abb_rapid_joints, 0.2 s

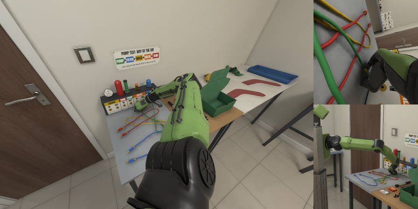R joints -41 92 71 33 29, 437 -602 1, 48 -33 -81, 56 83 0, 2, tips 18 34 106, 19 58 107, 7 44 70, -10 40 62. Torso joints 606. Base. Head -69 40. Camera 81 -80 571, 28 -71 -64, -93 -36 0
MoveAbsJ [-41.5,91.6,70.8,32.6,29.5], vmax, fine, tool0;
g_MoveTo 2.4;
Set_thumb [18.3,33.5,105.6];
Set_index [18.8,58.0,106.7];
Set_middle [6.5,43.8,69.9];
Set_ring [-9.8,40.4,61.7];
Set_torso [606.5];
Set_base [0.0,0.0,0.0];
Set_head [-68.7,40.1];

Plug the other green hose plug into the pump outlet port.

MoveAbsJ [-40.9,91.9,68.6,37.4,29.8], vmax, fine, tool0;
g_MoveTo 0.0;
Set_thumb [18.0,42.2,101.5];
Set_index [20.4,50.5,102.6];
Set_middle [6.5,43.8,66.9];
Set_ring [-9.8,40.4,58.7];
Set_torso [610.1];
